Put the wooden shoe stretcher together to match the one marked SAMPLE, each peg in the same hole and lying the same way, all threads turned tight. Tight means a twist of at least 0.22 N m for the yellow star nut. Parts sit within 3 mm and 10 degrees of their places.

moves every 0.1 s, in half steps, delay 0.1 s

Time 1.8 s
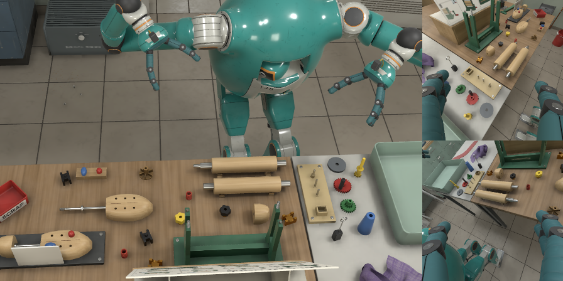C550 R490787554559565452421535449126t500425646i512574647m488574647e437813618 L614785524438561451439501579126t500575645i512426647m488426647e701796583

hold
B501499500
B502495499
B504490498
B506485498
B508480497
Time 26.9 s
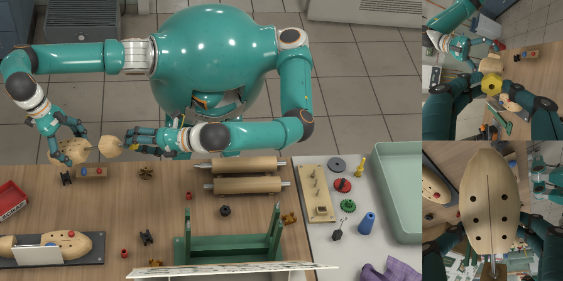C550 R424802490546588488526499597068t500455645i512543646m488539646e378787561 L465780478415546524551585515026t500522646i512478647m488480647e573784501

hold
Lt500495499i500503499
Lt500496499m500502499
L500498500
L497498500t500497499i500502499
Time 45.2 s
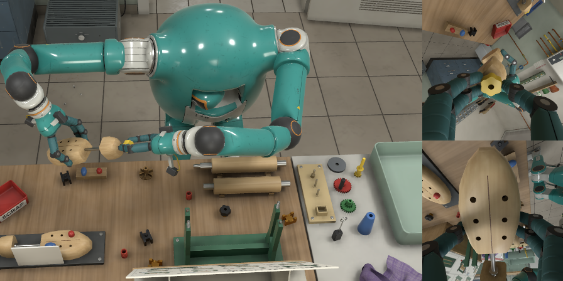C550 R424803490546588488527499596068t500455645i512542647m488538646e378787561 L461783479414544525451440437026t500522645i512478647m488479647e566794503

L501500501404546529500
L500498503405546527500
L499498501405548527500e487508504
L500500500405548527500
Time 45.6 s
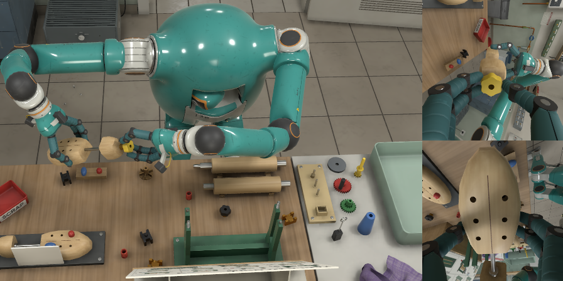C550 R424802490546588488527499596068t500455645i512542647m488538646e378787561 L461782479414544525461410520026t500522645i512478647m488479647e564796503

L500502500405546527500
L501500501404546529500
L501500501404548529500
L500500500405548527500
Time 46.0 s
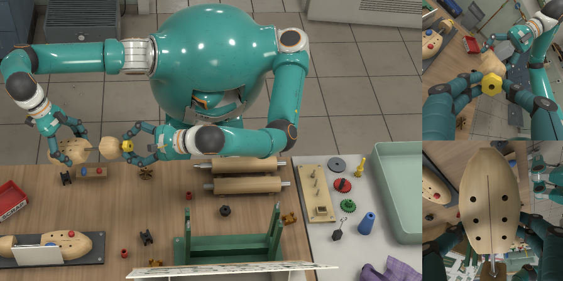C550 R424802490546588488527499596068t500455645i512542647m488538646e378787561 L462783480414544525496445583026t500522645i512478647m488479647e563798504

L500500500405546527500
L500500500404546529500
L501500499413544526500
L501502499444528516500
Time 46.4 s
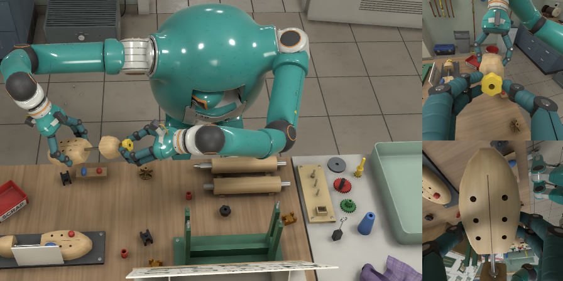C550 R424802490546588488527499596068t500455645i512542647m488538646e378787561 L462783480413544524532512594026t500522646i512478647m488479647e562799504

hold
L500500500497502500500
hold
hold
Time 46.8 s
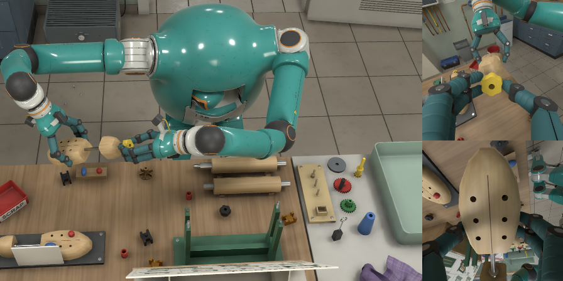C550 R424802490546588488527499596068t500455645i512542647m488538646e378787561 L462783479414544525536521591026t500522646i512478647m488479647e562799504

Lt500495499i500504499m500503499
Lt500498500i500501500m500501500
L500500500503500500500t500501500i500499500m500499500
L500500500509496498500t500502500i500498500m500498500
L500500500530484491500t500503500i500496500m500496500
L501498501554472485500t500504500i500495500m500495500
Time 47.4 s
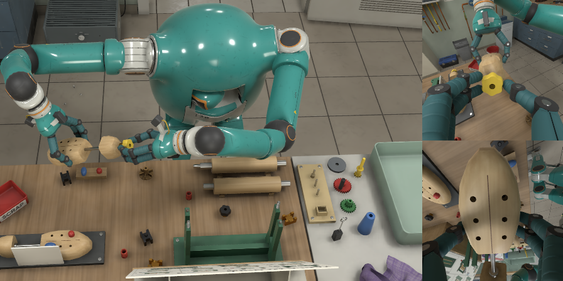C550 R424803490546588488527499596068t500455645i512542647m488538646e378787561 L461783479414544525534515593030t500525646i512477647m488478647e562798504

L501498501576464479500t500505499m500494500e499502501
L500500500587456474500t500503499m500496500
L497500500593454471500
L500498500595454473500
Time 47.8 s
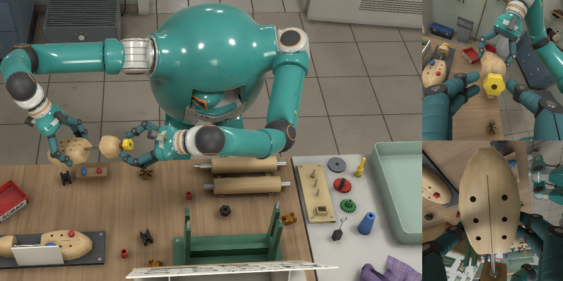C550 R424802491546588488526499597068t500455645i512542647m488538646e378786561 L461783479414544524503457590040t500529645i512472647m488472647e563798504

L500498500595452473500
L500500500596452471500
L500500500596452471500
L500500500595452473500
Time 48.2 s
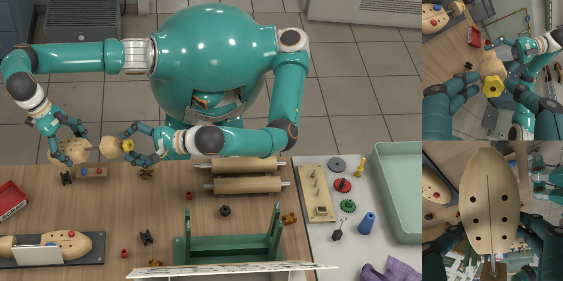C550 R424803491546588488526499597068t500455645i512542647m488538646e378786561 L461783479414544525462411525040t500529645i512472647m488472647e564796503

L500500500596452474500e501502499
L500500500597452473500
L500500500596454471500
L500500500596454471500
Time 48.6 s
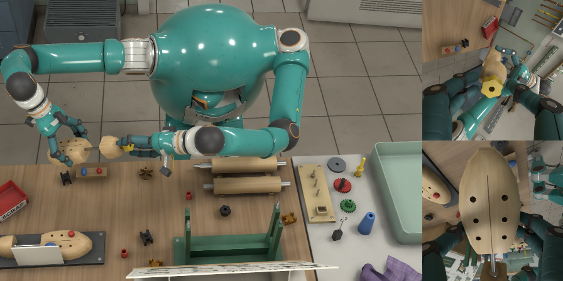C550 R424802491546588488526499597068t500455645i512542647m488538646e378787561 L461783479414544525450431448040t500529645i512472647m488472647e565795503

L501500499596452471500
L500500500595452473500
L500500500595452473500
L501502501596454471500
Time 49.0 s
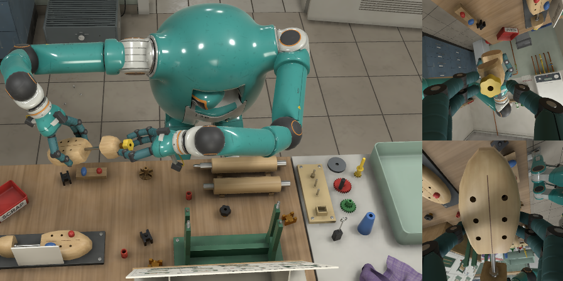C550 R424802491546588488526499597068t500455645i512542647m488538646e378787561 L461783479413544524470495405040t500529645i512472647m488472647e567793502

L501500501596454471500
L500500500596452471500e506496500
L500500500596452471500
L501500501597452473500
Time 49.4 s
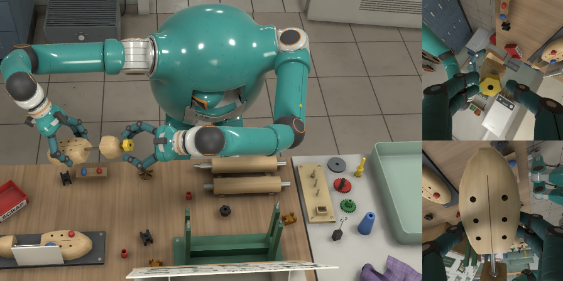C550 R424803491546588488526499597068t500455645i512542647m488538646e378787561 L461783479414544525510563423040t500529645i512472647m488472647e568792502

L501500501595452473500
L501500501595454473500
L500500500595454473500
L500500500589456473500
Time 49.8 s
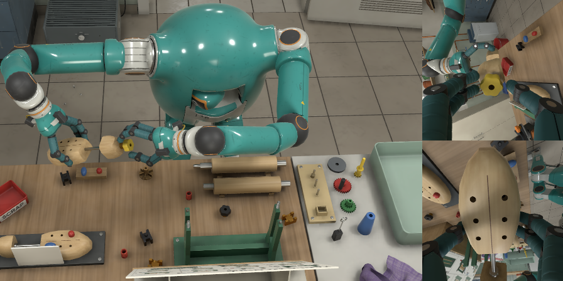C550 R424802491546588488526499597068t500455645i512542647m488538646e378787561 L462783479413544525543590490040t500529645i512472647m488472647e570789502

L500500503556472484500
L501500501520490495500
hold
L500500500500500500500
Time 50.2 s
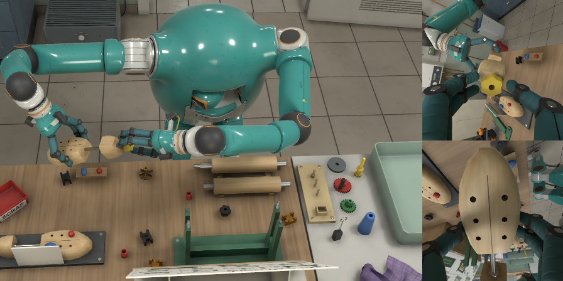C550 R424802490546588488526499597068t500455645i512542647m488538646e378787561 L462783479413544525548586519040t500529645i512472647m488472647e571787502

hold
L500500500t500497501i500505500m500505500
Lt500496501
L500498500t500495500i500506500m500506500
Lt500494500i500504500m500505500
Lt500492498i500506499m500506499
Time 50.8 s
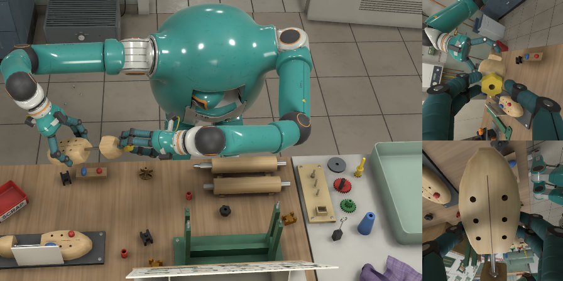C550 R424802491546588488526499597068t500455645i512542647m488538646e378787561 L462783479413544525548586518031t500525646i512477647m488477647e571787502

L500500500t500486495i500511496m500510496
L500500500494504503500t500486495i500512496m500510496
L500500500461520511500t500488496i500511497m500509497
L501500499427536521500t500489496i500510497m500507498
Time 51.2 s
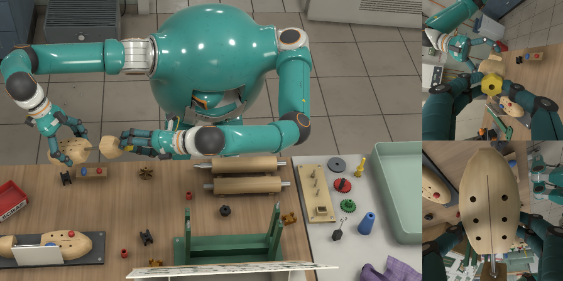C550 R424802491546588488526499597068t500455645i512542647m488538646e378787561 L461783479413543525547587512025t500522645i512479646m488481646e570788502

L501498499410544526500t500490497
L499500499405546527500m500506499
L500498500405546527500
L500498500407546529500i500509498
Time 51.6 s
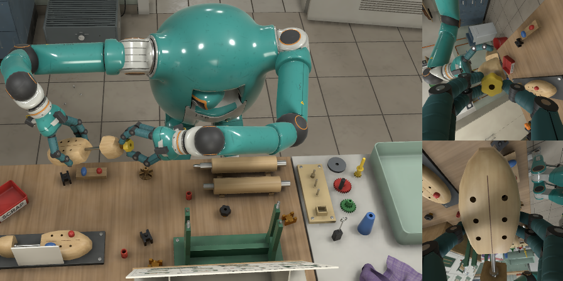C550 R424802490546588488526499597068t500455645i512542647m488538646e378787561 L461783479414544525523578442025t500522645i512479646m488481646e569790502

L500498500407546529500t500491497
L500500500405546527500i500508498m500505499e486516502
L500500500405546527500t500492498
L500500500405546527500t500493498i500507498m500504498
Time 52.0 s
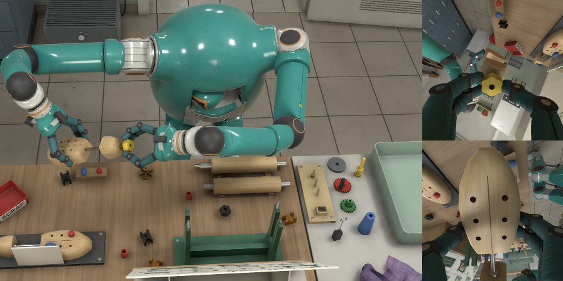C550 R424802490546588488526499596068t500455645i512542647m488538646e378787561 L461783479413544525484522404026t500522645i512479647m488480647e566793503

L501498499405546527500t500494498i500506498
L500498500405546527500
L500498500405546527500m500504499
L500498500405546527500t500493498i500508498m500505499
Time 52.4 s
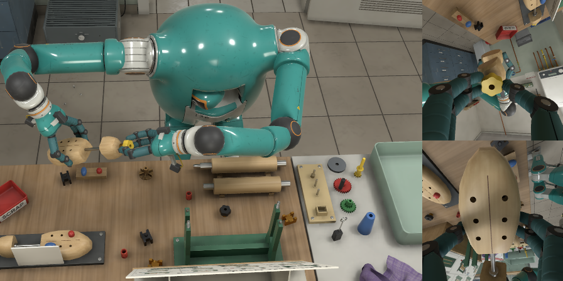C550 R424802490546588488527499596068t500455645i512542647m488538646e378787561 L461783479413544524454452425026t500522645i512478647m488480646e565795503

L500498500407548529500t500492498i500509498m500506499
L500500500405548527500t500491497
L501500499405546527500i500508498
L501500501407546529500t500493497i500507498m500504498
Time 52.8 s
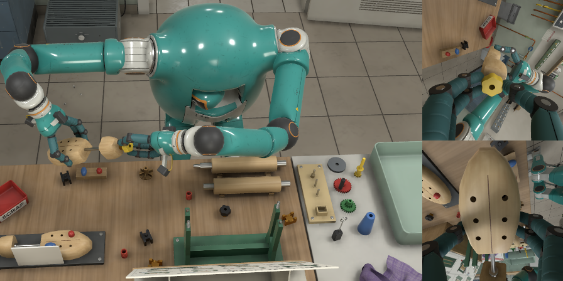C550 R424802490546588488527499596068t500455645i512542647m488538646e378787561 L461783479414544525453412493026t500522645i512479647m488480647e564796503

L501500501407546529500t500494498i500506499m500504499
L500500500405546527500m500503499
L500500500405546527500t500492498i500507498m500504499
L501500501407546529500
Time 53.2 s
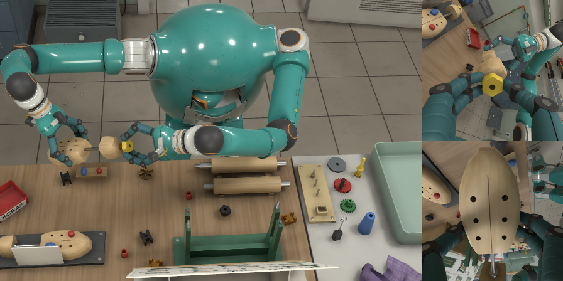C550 R424802490546588488527499596068t500455645i512542647m488538646e378787561 L461783479414544524481427565026t500523645i512479647m488480646e563797503

L503500500407548529500
L501500499405548527500i500506498m500503499
L500500500405546527500t500493498e491508502
L500500500413542526500i500505499
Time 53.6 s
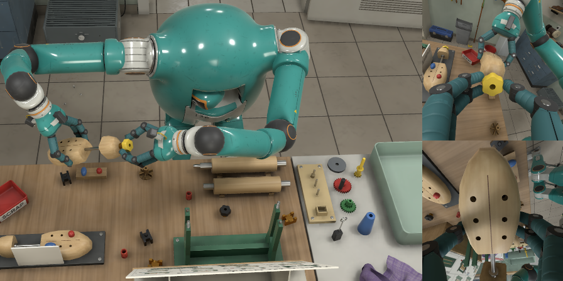C550 R424802490546588488527499596068t500455645i512542647m488538646e378787561 L461783479414544525521487597026t500523646i512479647m488481646e562798504

L501500501444528516500t500494498m500502500
hold
hold
L500500500500500500500m500502499
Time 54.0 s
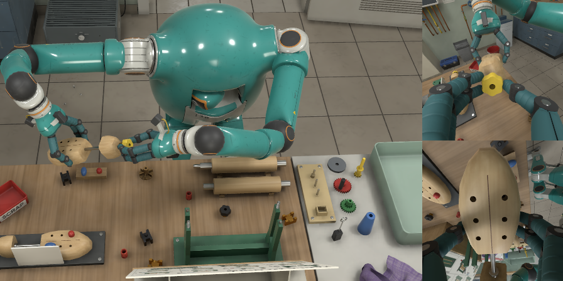C550 R424802490546588488526499596068t500455645i512542647m488538646e378787561 L461783480413544525536521591027t500524646i512479647m488480646e562799504

Lt500496499i500504499
Lt500499500i500501500m500501500
Lt500501500i500499500m500499500
L501500499503498500500t500502500i500498500m500498500
L500500500509496498500t500503500i500496500m500496500
L500498500530486491500t500504500i500495500m500495500
L500498500556474484500t500504499i500495500m500493500
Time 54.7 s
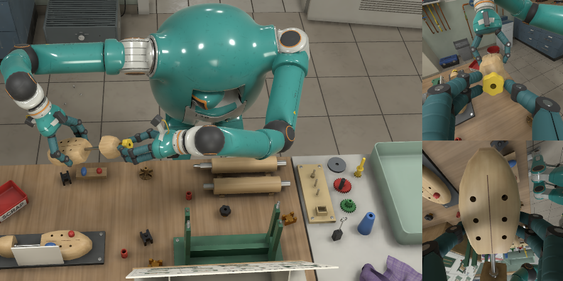C550 R424803491546588488526499596068t500455645i512542647m488538646e378787561 L461783479413543525532510594034t500527646i512475647m488477647e562799504

L500500500575462478500m500495500
L499500501587456474500t500501500
L499498501595454473500
L500498500597452473500e500500500
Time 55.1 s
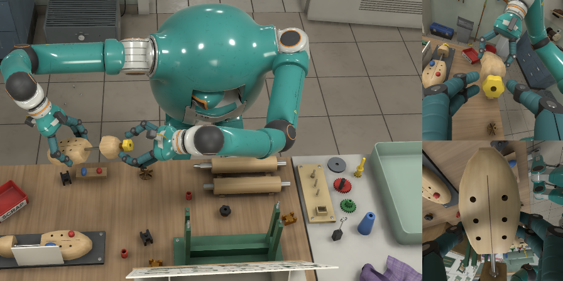C550 R424803491546588488526499597068t500455645i512542647m488538646e378787561 L461783479414544525499449586041t500530646i512472647m488472647e563797504

L501500499596452471500
L500500500596454471500
L500498500595452473500
L500500500595452473500
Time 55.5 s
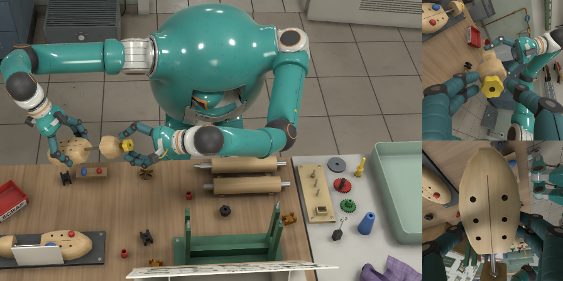C550 R424803491546588488526499597068t500455645i512542647m488538646e378787561 L461783479413544525462411525041t500530646i512472647m488472647e563797503

L501500499596452471500
L501500499596452471500
L500500500595454473500
L500500500596454474500
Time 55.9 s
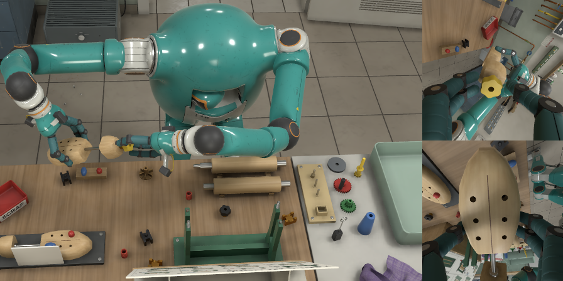C550 R424802491546588488526499597068t500455645i512542647m488538646e378787561 L461783479413544525450431448041t500530646i512472647m488472647e565795503

L500500500596452471500e503498500
L500500500596452471500
L499500501596454471500
L500502500596454471500
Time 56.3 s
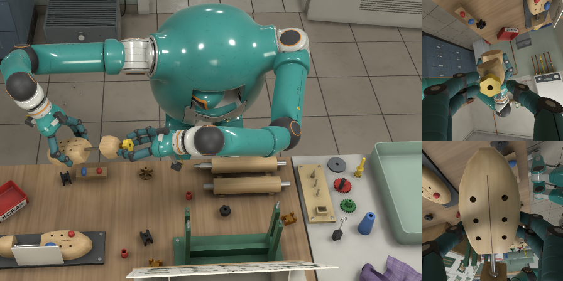C550 R424803491546588488526499597068t500455645i512542647m488538646e378787561 L461783479414544525470495405041t500530646i512472647m488472647e566794503

L503502500596452471500
L503500500595452473500
L501500501595452473500
L500500503595454473500
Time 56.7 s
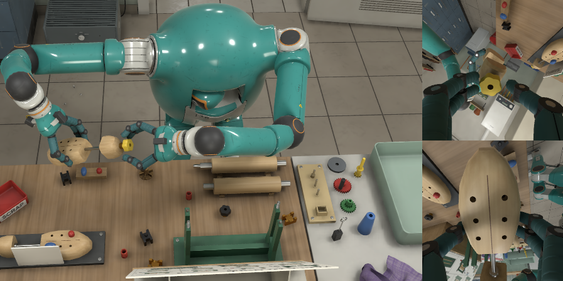C550 R424802491546588488526499597068t500455645i512542647m488538646e378787561 L461783479413544525505556417041t500530646i512472647m488472647e567792502

L500500500596454471500
L500500500596454471500e503492500
L501500501595452473500
L500500503590456474500
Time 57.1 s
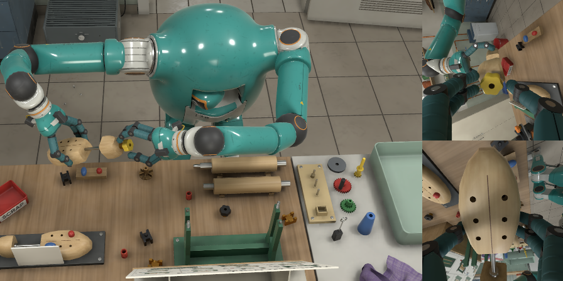C550 R424802490546588488526499597068t500455645i512542647m488538646e378787561 L461783479413544525543590491041t500530646i512472647m488472647e569789502

L501500501556472484500
L500500500520490495500
L500500500
L500500500500500500500
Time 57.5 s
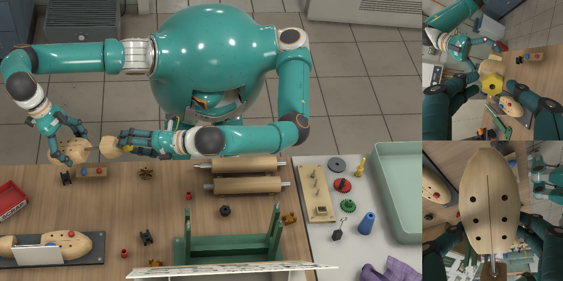C550 R424803491546588488526499597068t500455645i512542647m488538646e378787561 L461783479413543525548586519041t500530646i512472647m488472647e570788502

Lt500495500i500505500m500504500
Lt500489500i500506500m500511500
Lt500494500i500506500
Lt500494500i500506500m500505500
L499498501t500494498i500505499m500503499
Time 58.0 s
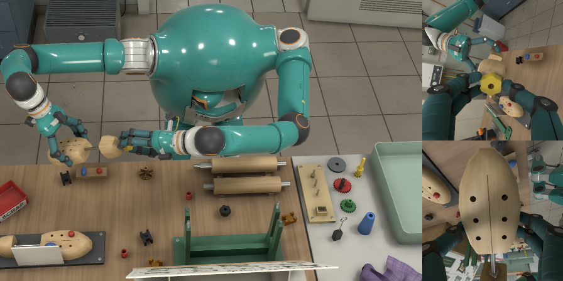C550 R424803491546588488526499597068t500455645i512542647m488538646e378787561 L461783479413543525548586519028t500523646i512477647m488480647e570788502

Lt500483493i500511496m500510496
L501500501493504501500t500475489i500518493m500517493
L500500500461520511500t500477490
L501500499425538522500t500477490i500520493m500517494
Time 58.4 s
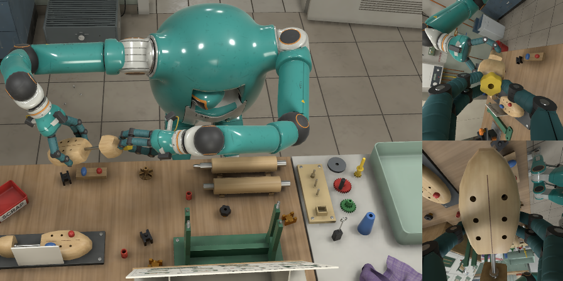C550 R424802491546588488526499597068t500455645i512542647m488538646e378787561 L461783479414544525548587512023t500520645i512478647m488481646e570788502

L501502499408546527500
L501500499404546529500
L500498500404546529500m500516494
L500500500403548527500
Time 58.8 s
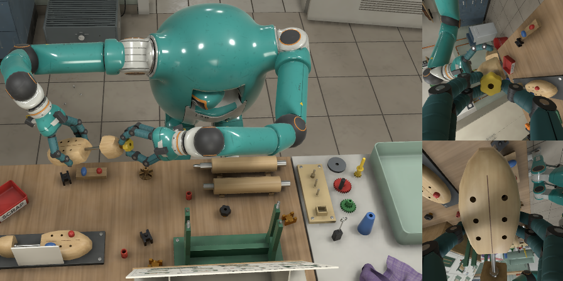C550 R424802490546588488526499597068t500455645i512542647m488538646e378787561 L461783479413543525522578441023t500520645i512478647m488481646e568791502

L501500499403548527500
L501498499404548529500
L500498500404548529500
L499498499404546529500
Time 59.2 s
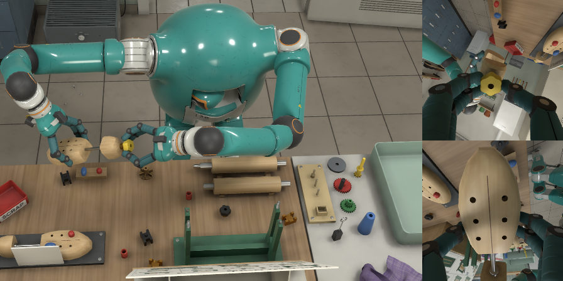C550 R424802490546588488526499597068t500455645i512542647m488538646e378787561 L461783479414544525481519404023t500520645i512478647m488481646e566793502

L501500499404546529500
L501500499404548529500
L500498500404548529500
L500498500404546529500
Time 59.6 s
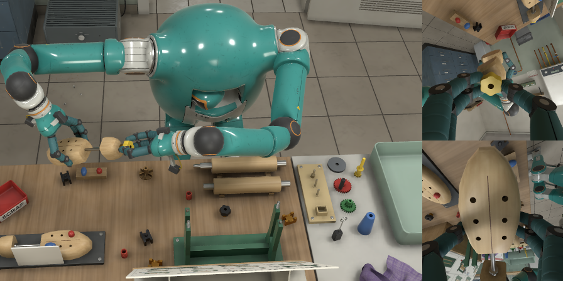C550 R424802490546588488526499596068t500455645i512542647m488538646e378787561 L461783479414544525455456422023t500520645i512478647m488481646e565794503

L500498500404546529500
L501498499404548529500e490512504
L501498499404548529500
L500498500404546529500
